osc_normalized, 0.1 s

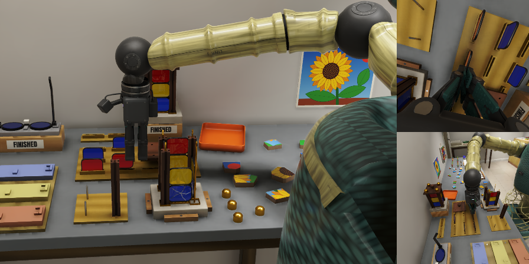R 703 305 859, 0 0 -100, 100 -5 0, 3. Base. Camera -481 383 1426, 90 -17 -40, -17 -98 3

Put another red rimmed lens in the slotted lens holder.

[-0.001, -0.004, -0.004, 0.000, 0.000, 0.007, 1.00, 0.000, 0.000, 0.000]
